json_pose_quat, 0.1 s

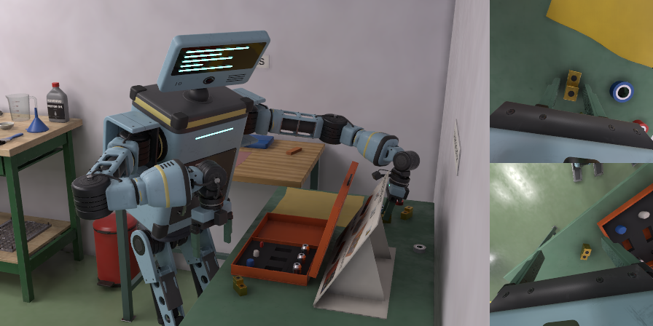R 378 -258 1008, 0 0 -100, 0 100 0, 110. L 519 466 911, -21 -16 -96, -56 83 -2, 43. Base. Camera 1430 -1284 1739, -64 70 -32, 74 67 0
{"right": {"position": [0.378, -0.258, 1.008], "rotation": [0.002, 0.000, -1.000, -0.001], "gripper": 0.110}, "left": {"position": [0.519, 0.466, 0.911], "rotation": [0.124, 0.288, -0.948, 0.046], "gripper": 0.043}, "base": [0.000, 0.000, 0.000]}

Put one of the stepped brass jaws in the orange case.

{"right": {"position": [0.378, -0.258, 1.007]}, "left": {"position": [0.518, 0.466, 0.911], "gripper": 0.013}}
